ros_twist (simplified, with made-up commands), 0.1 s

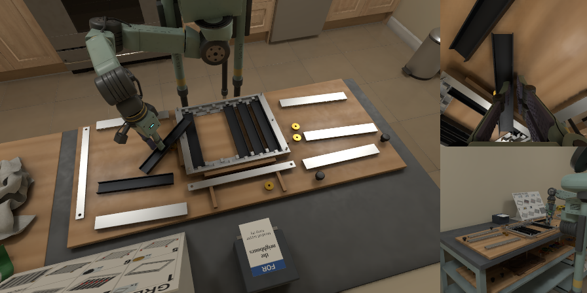R 567 -258 930, 0 15 -99, -76 -64 -10, 12. Base. Camera 1026 -164 1556, -54 12 -84, 24 97 -1

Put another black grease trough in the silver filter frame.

twist: {linear: {x: 0.000, y: 0.001, z: 0.003}, angular: {x: 0.00, y: 0.00, z: 0.00}}
gripper: {position: 0.000}
cmd_vel: {linear: {x: 0.000, y: 0.000}, angular: {z: 0.00}}
